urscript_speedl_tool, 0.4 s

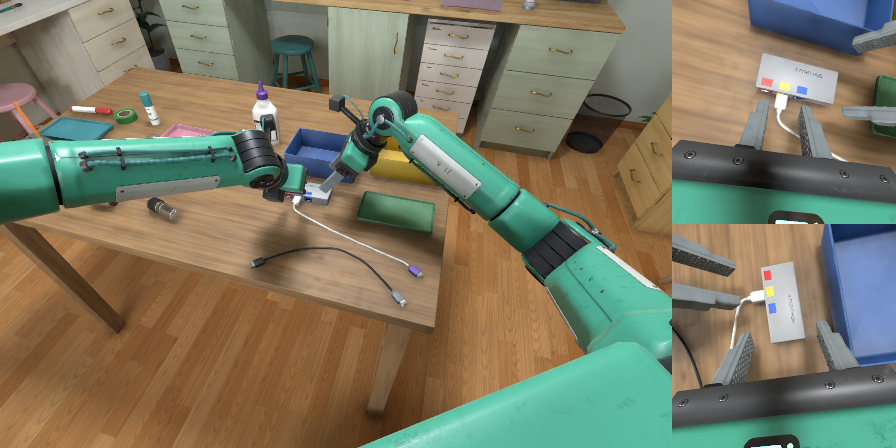R -12 502 602, -55 82 15, 26 0 97, 68. L -98 508 565, 16 81 56, 98 -5 -21, 32. Camera 577, 0 74 67, 100 0 0

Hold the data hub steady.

speedl(in_tool([0.000, 0.000, 0.000, 0.00, 0.00, 0.00]), a=5) # right
rq_move(97) # right
speedl(in_tool([-0.002, -0.001, 0.004, 0.00, -0.02, 0.10]), a=5) # left
rq_move(180) # left
